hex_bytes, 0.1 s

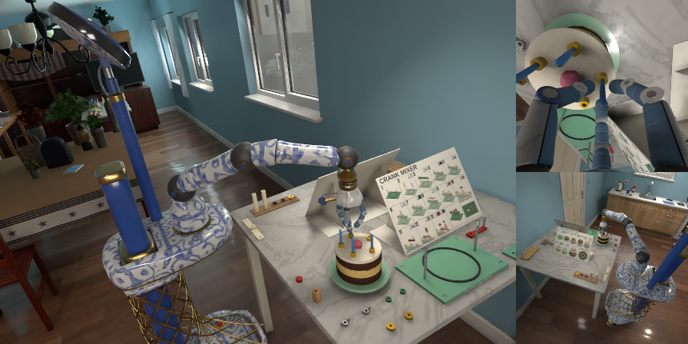R 211 692 980, 1 100 1, 40 -1 91, 23, tips 0 -19 146, 17 10 147, -17 9 147. Base. Camera 876, -7 41 91, 99 16 0

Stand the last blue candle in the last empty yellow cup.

80380C78E800800800D7F800800800800800800800800800800800800
